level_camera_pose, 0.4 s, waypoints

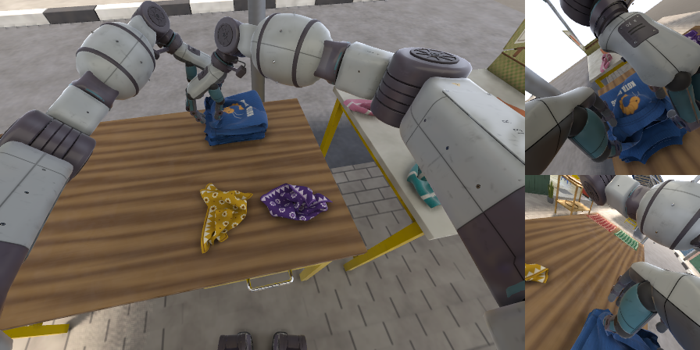R -182 472 563, 0 100 -1, -98 0 -21, 30, tips 21 33 153, 30 83 154, 6 84 154. L -208 470 700, -1 100 0, -98 0 -20, 31, tips 21 -32 154, 30 -84 155, 6 -83 155. Base. Head 0 56. Camera 1406, 0 83 56, 100 0 0
R454618391500600499402500479030t500500500i500500500m500500500 L448617425499600500402500480031t500500500i500500500m500500500 B500500500 E500500

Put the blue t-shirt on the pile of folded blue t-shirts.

R457614391500600499402500480030t500499500 L450613425500600500402500481031
